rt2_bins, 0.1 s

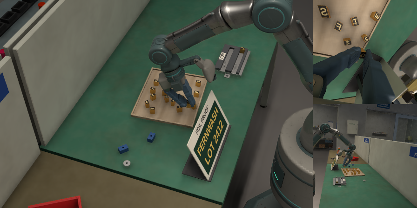R 482 -117 67, -39 3 -92, -92 5 39, 12. Base. Camera 547 1064 1225, 3 -71 -70, -100 -2 -3

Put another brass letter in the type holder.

0 117 112 130 128 128 104 234 128 128 128
